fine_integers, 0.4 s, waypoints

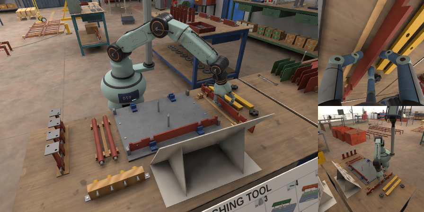R 473 470 51, -1 31 -95, -1 95 31, 44, tips 0 -30 147, 26 15 147, -25 15 146. Base. Camera 1174 -179 676, -77 27 -58, 36 93 -4
47269,47030,5116,230,-30983,-4874,4363,0,-2993,14656,2588,1477,14674,-2549,1526,14627,0,0,0

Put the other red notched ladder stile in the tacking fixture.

47260,47034,3529,256,-31080,-4817,4259,0,-3007,14658,2583,1469,14679,-2578,1537,14636,-22,-3,4
